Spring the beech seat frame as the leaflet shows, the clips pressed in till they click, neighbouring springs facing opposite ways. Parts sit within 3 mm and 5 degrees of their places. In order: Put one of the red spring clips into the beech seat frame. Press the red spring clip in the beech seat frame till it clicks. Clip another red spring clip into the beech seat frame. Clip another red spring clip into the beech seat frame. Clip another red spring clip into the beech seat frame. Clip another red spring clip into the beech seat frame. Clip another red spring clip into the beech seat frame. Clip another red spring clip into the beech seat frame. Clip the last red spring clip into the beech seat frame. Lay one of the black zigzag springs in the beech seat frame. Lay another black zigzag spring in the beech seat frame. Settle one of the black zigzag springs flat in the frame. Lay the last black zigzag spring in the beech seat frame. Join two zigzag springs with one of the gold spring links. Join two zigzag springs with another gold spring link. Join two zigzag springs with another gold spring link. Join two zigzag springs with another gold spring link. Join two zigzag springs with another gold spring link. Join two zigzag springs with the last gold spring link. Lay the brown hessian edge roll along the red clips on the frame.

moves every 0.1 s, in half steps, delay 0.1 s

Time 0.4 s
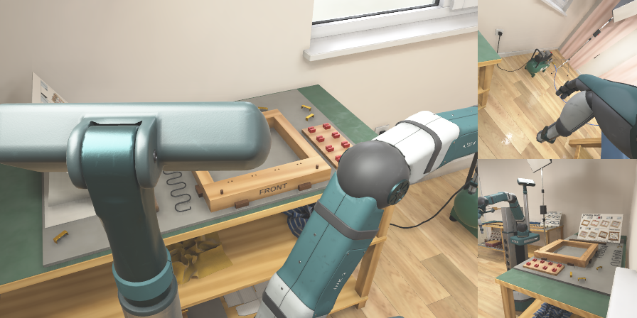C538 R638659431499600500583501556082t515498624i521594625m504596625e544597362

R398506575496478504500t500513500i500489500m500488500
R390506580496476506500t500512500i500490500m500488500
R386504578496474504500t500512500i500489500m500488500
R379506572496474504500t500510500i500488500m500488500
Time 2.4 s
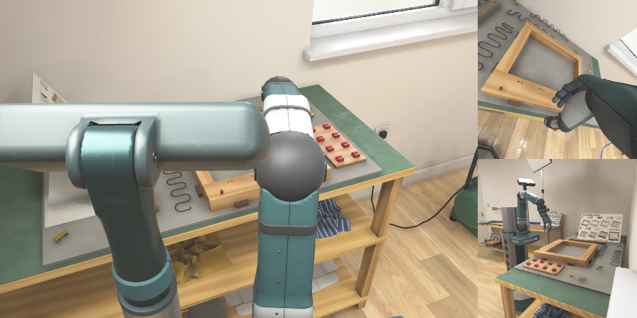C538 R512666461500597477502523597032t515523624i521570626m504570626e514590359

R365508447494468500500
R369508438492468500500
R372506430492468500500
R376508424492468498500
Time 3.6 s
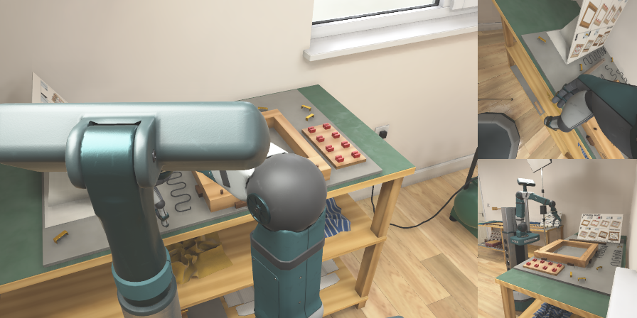C538 R450671411525593471440538570032t515523624i521570626m504570626e511588343

R447510368494462494500
R456510372494464494500
R468508389494470494500
R478506415496476494500
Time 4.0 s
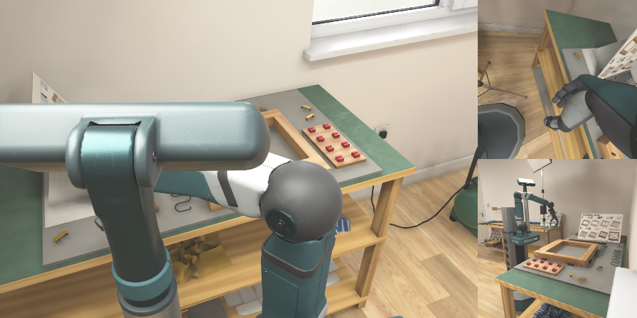C538 R441673387536590476425543550032t515523624i521570626m504570626e515588340

R485502447498486496500
R491500474
R496500490500500500500
hold
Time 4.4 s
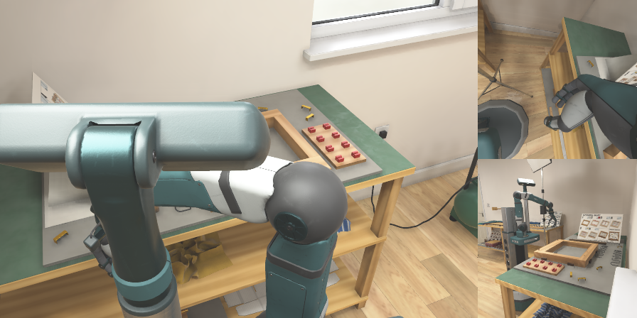C538 R439673378540589478422546543032t515523624i521570626m504570626e517588339

hold
hold
R500498500
R500490500e500490500
R500474500e500474500
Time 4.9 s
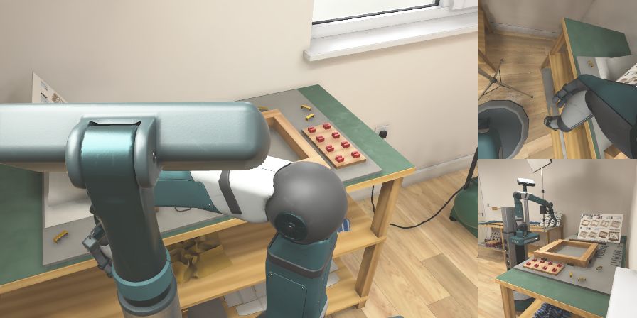C538 R439673378540589478422545543032t515523624i521570626m504570626e517588339

R500458500e500460500
R500446500e502456500
R500446500e502456498
R500454500e500456500
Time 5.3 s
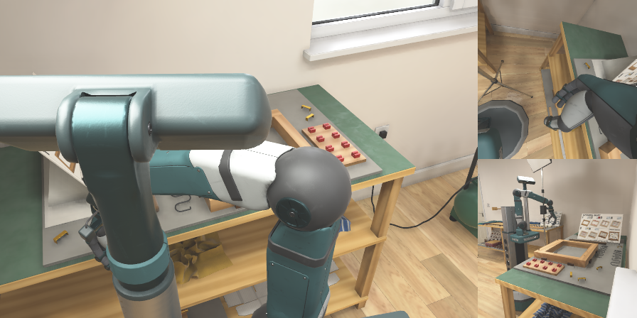C538 R439665378540589478422545543032t515523624i521570626m504570626e517581339

R500456500e500456500
R500456500e500456500
R500456500e500456500
R500466500e496456502
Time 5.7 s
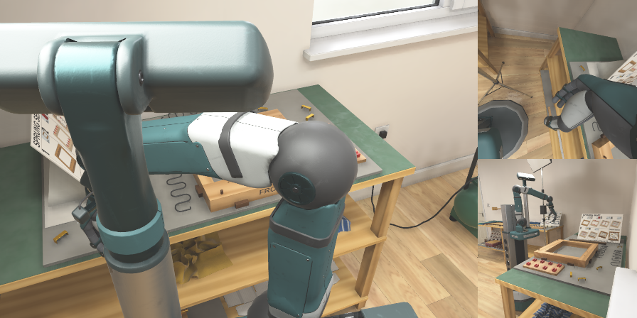C538 R439656378540589478422545543032t515523624i521570626m504570626e517572339

R500482500e496466502
hold
hold
hold
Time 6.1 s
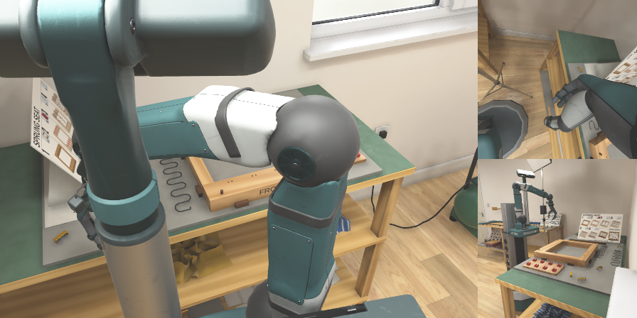C538 R439651378540589478422545543032t515523624i521570626m504570626e517566339

hold
hold
B500500497
B501500489
B502500477
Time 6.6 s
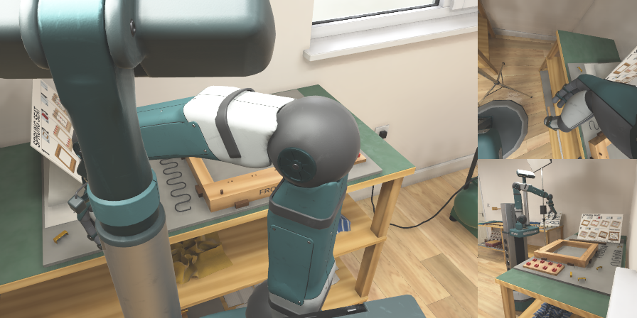C538 R439651378540589478422545543032t515523624i521570626m504570626e517566339

B504500465
R500500502 B505500455
B505500446
R502500502 B506500438
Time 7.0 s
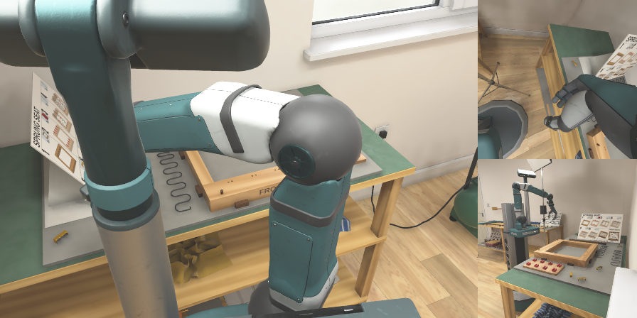C538 R443651386538589475426545550032t515523624i521570626m504570626e518566341

B507500431
B508499424
B508499419
R500498500 B508499416
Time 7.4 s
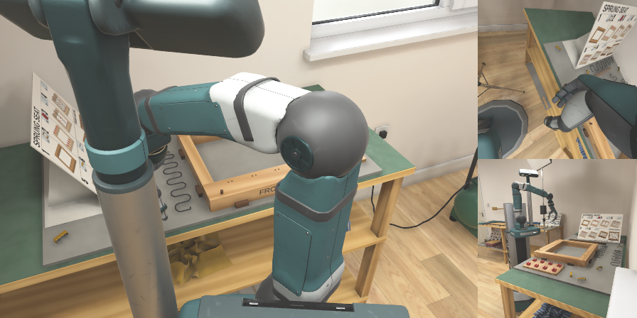C538 R456651402532589468437545563032t515523624i521570626m504570626e520566343

B508499416
B508499415
B509499417
B508499420
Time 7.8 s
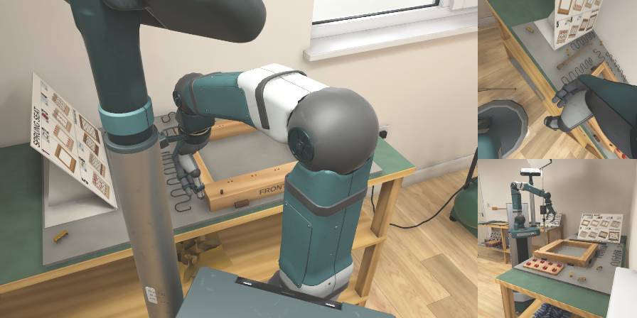C538 R475651417524589461454545576032t515523624i521570626m504570626e523566344

B508499425
B507499431
B506500438
B505500446
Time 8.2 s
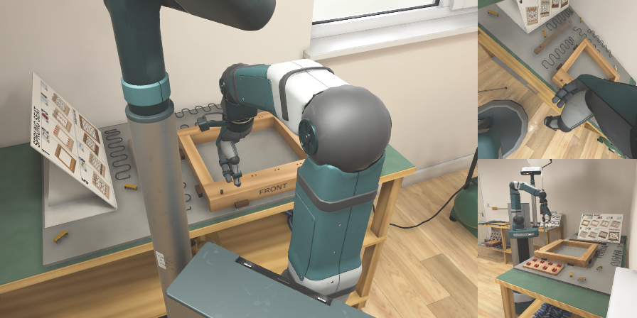C538 R496651427515589457472545584032t515523624i521570626m504570626e527566346

B504500455
B504500465
R500500500 B502500477
B501500488
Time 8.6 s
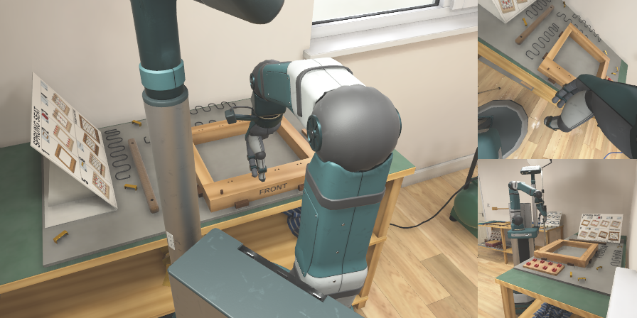C538 R509651430509589455483545587032t515523624i521570626m504570626e529566346

R498500498 B503500495
B510500494
B519500488
B529499481
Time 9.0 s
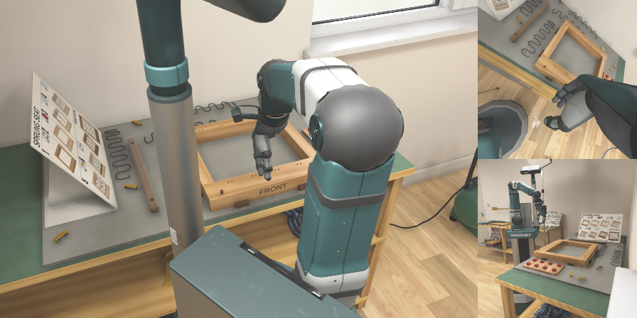C538 R512651432508589455485545588032t515523624i521570626m504570626e530566347

B539499476
R502500502 B548499472
B555498467
B561498461
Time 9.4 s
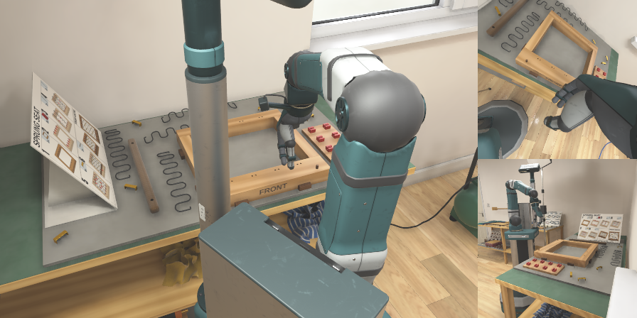C538 R529651443505589455491545589032t515523624i521570626m504570626e541566357

B567497458
B571497457
B573497455
B573497455
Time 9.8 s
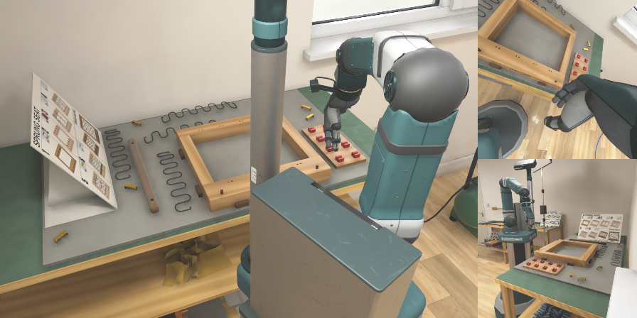C538 R560651460499589455502545589032t515523624i521570626m504570626e562566373

B573497454
B571497456
B567497458
B562497461
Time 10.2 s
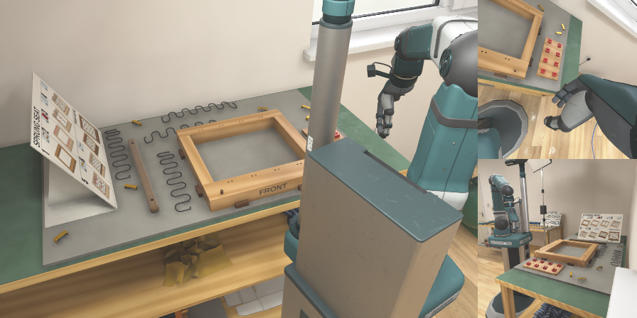C538 R596651475493589455513545588032t515523624i521570626m504570626e587566389

B556498466
B549498471
B540499475
B531499481
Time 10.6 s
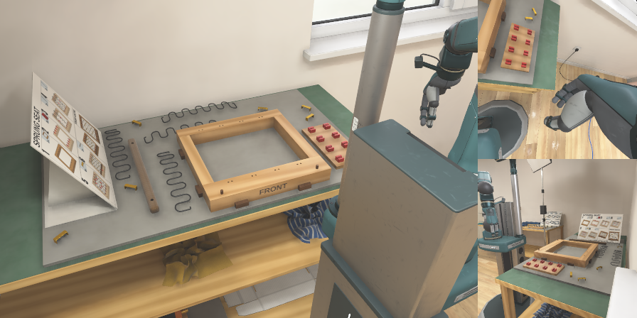C538 R626651484488589456522546586032t515523624i521570626m504570626e608566398

B521499488
B511499493
hold
hold
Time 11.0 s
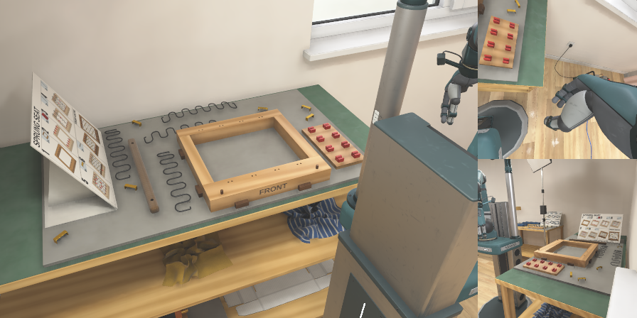C538 R638651486487589456526546585032t515523624i521570626m504570626e617566402

hold
R500500500
hold
hold
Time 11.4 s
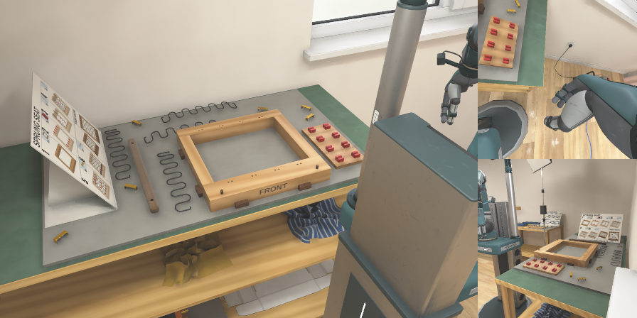C538 R638651486487589457526545585032t515523624i521570626m504570626e617566402

hold
R496502500500498500500 B500500500
R478512507504492498500
R457526514510484498500
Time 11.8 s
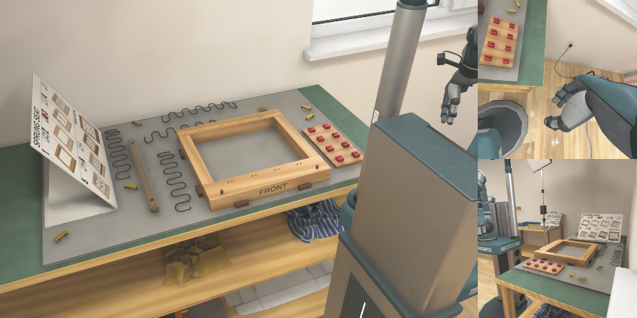C538 R638651486487589456526545585032t515523624i521570626m504570626e617566402

R433540521514476497500
R417548526516470497500
R407552531518468497500
R403554531520470499500
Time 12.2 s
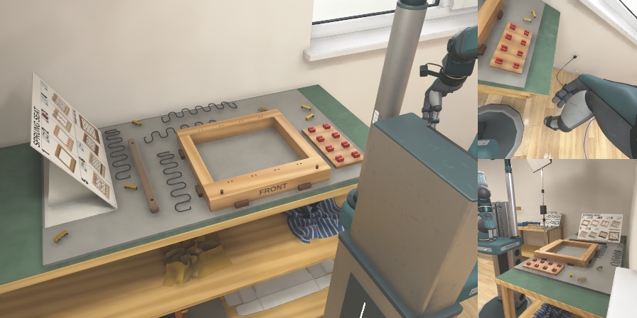C538 R627659490495593462512538592032t515523624i521570626m504570626e617566402

R401554529522470501500
R401556529522472501500
R401556529520472503500
R401556529520474503500
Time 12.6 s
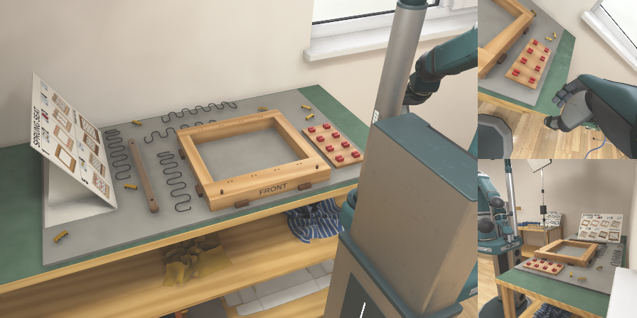C538 R609670497503597475492525597032t515523624i521570626m504570626e618566407

R401554529520474503500
R403554527520476505500
R407554527520478505500
R411552524518480505500
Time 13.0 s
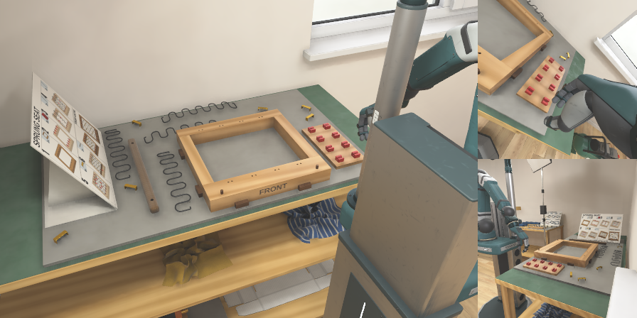C538 R591681504505599489474512596032t515523624i521570626m504570626e615567419

R427542520514484505500
R447530513512490505500
R470514505508494504500
R486504501
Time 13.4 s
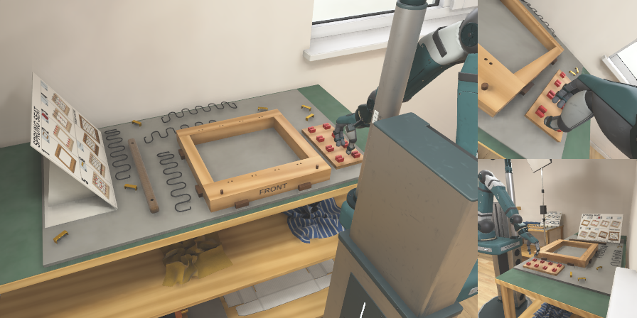C538 R577690509503600499463502593032t515523624i521570626m504570626e609570429

hold
hold
hold
hold
R498520502498504502500
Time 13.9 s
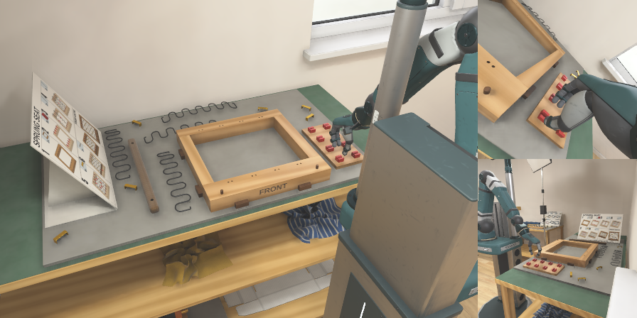C538 R575690509502600501462500593032t515523624i521570626m504570626e609570430

R496538504498506504500
R496544504
R498536500
R500522498
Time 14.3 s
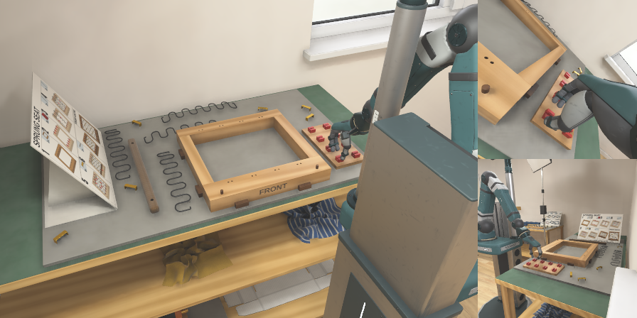C538 R574696510500600500464500593032t515523624i521570626m504570626e607572436

hold
hold
hold
hold
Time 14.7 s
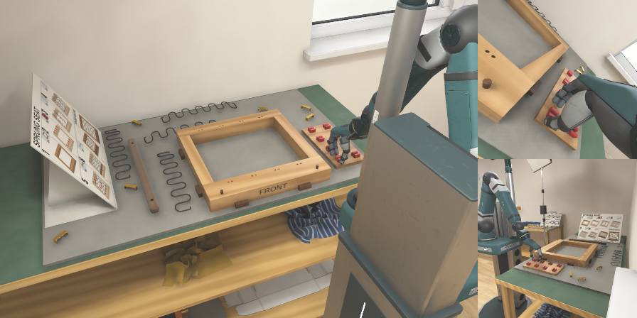C538 R574699509500600500464500593032t515523624i521570626m504570626e606573438

Rt500506500i500494500m500494500
hold
Rt500506500i500494500m500494500
Rt500502499i500498499m500499499
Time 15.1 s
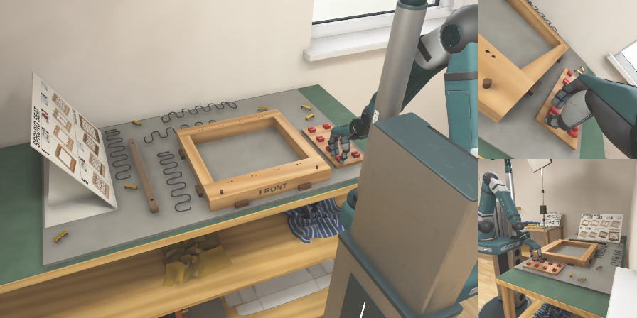C538 R574699509500600500464500593024t515526625i521566626m504565626e606573438

Rt500506498i500497499m500499499
Rt501512497i500494498m500498499
Rt501515496i500492498m500496499
Rm500497499
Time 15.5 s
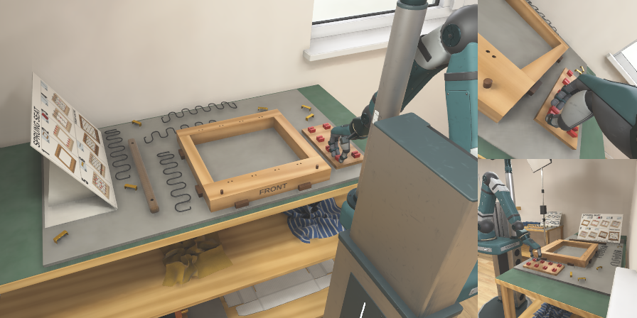C538 R575699509500600500464500593018t515529624i521561624m504563625e606573438

R500498502t501514496i499493498m500496499
R500484502t501514496
R498468502
R498448502
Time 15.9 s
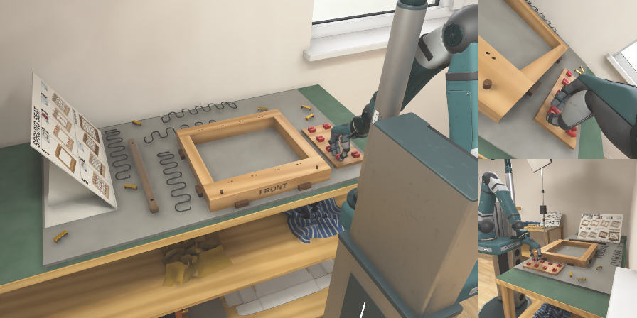C538 R575697509500600500464500593016t515531624i521561625m504562625e606573437

R500438498t501514496i500491497
R502440496
R504454492
R502474494
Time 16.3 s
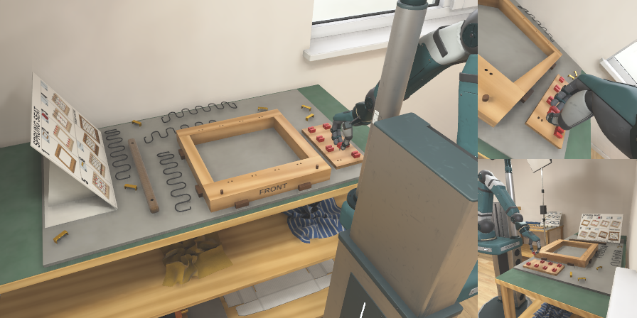C538 R575685509500600500464500593015t515531624i521561625m504562625e610569428

R502490498
Rt501513497
R500500500
B499500500
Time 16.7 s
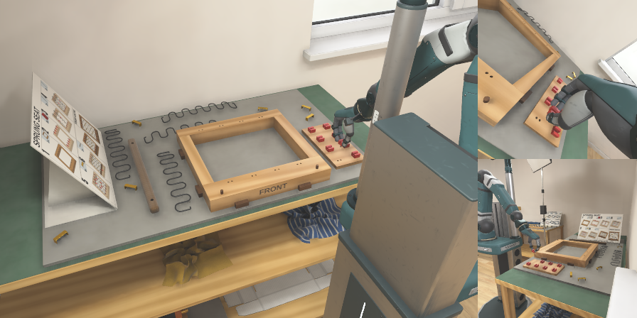C538 R575683508500600500464500593016t515531624i521561625m504562625e611568424

Rt501512497i500493498 B491500500
Rt501510497i500494498m500497499 B477500500
Rt501509498i500495499 B461500499
Rt501507498i499496499m500498499 B449500498
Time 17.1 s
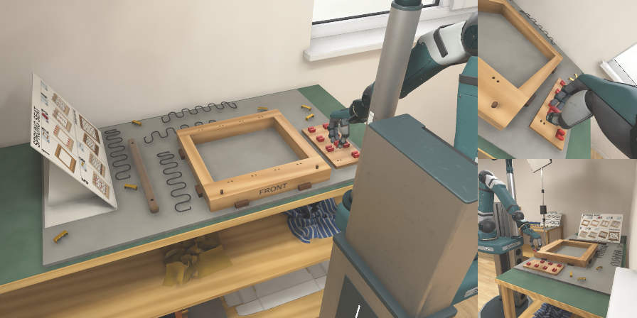C538 R569683506500600500464500593016t515531624i521561625m504562625e607568423

B442500498
Rt501506498 B443500498
Rm500499500 B451500498
B463500499
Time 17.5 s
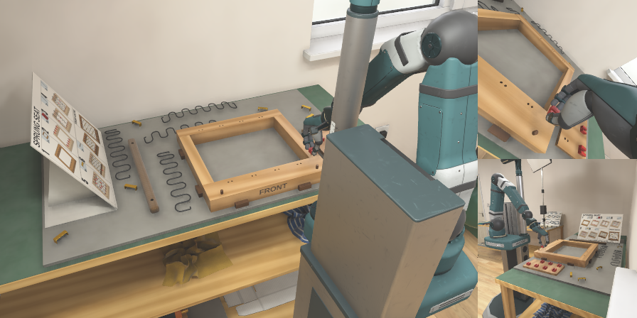C538 R548683497500600500464500593016t515530624i521562625m504562625e587568414

Rt501508498i500494498m500498499 B479500499
Rt501510498m500497499
Ri500493498
Rt501511497i500493498m500496499
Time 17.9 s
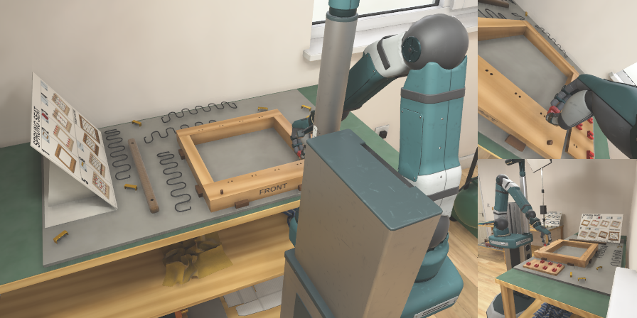C538 R542683495500600500465500594016t515531624i521561625m504562625e577568411

hold
Rt500509497i500494498m500497499
Rt500508498i500495499
Rt500507498m501498499
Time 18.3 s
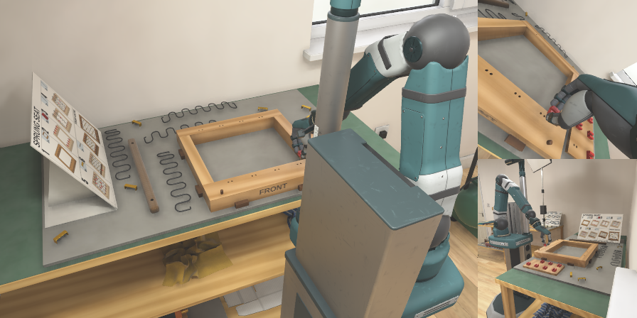C538 R542683495500600500465500594016t515531624i521561625m504562625e578568411

hold
hold
R500500500502500500500t500506498
R498506496508498502500
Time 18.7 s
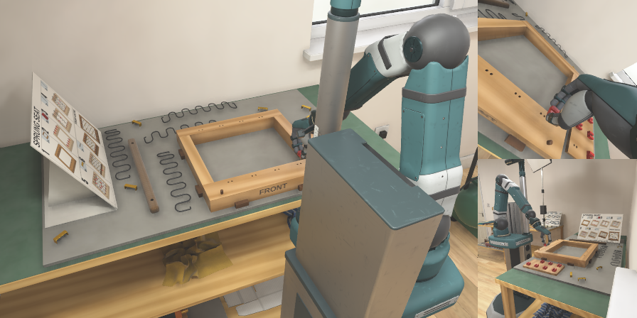C538 R542683495500600500465500594016t515530624i521561625m505562625e578568411

R494514492516496505500i499496499
R494518492518496505500t501509498i499495498
R494516494516496505500t501510498i499494498
Rm500497499
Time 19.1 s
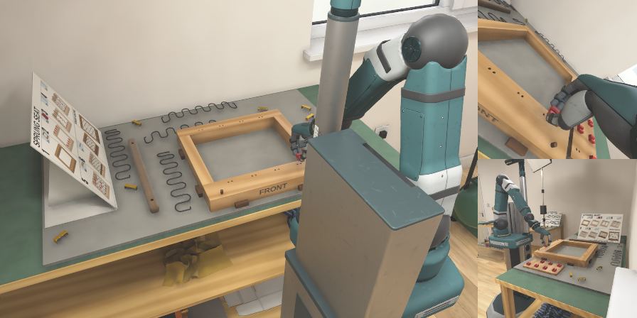C538 R541686494497599512462488592016t515530624i521561625m505562625e577569412

Rt501511497
Rt501510497
hold
Rt501508498
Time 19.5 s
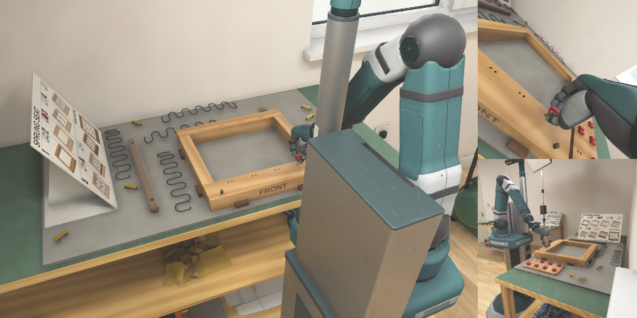C538 R540687494496599513462487592016t515531624i521561625m505562625e577569412

Ri500495498m500498499
hold
hold
R500506500498502502500t501509498i500494499
